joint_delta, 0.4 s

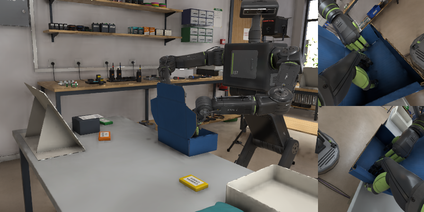R joints 81 33 -107 87 100 -46 -39, 474 -96 809, 0 -20 -98, 7 98 -20, 34, tips 15 23 124, 21 71 125, 4 73 125, -13 70 122, -28 72 109. L joints 56 23 -67 69 90 -66 -61, 507 45 797, 1 0 -100, 6 100 0, 50, tips 15 -14 124, 21 -79 125, 4 -79 125, -13 -79 122, -28 -82 109. Torso joints 421. Base. Camera 1286 894 1202, -57 -80 -20, -81 58 1

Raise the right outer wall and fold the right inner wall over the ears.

R464538540501544525424479t501516497i500492499m500496499r500497500l500497500 L497497489490488497500499t500501501i500503500m500499501r500500500l499501500 B500500500
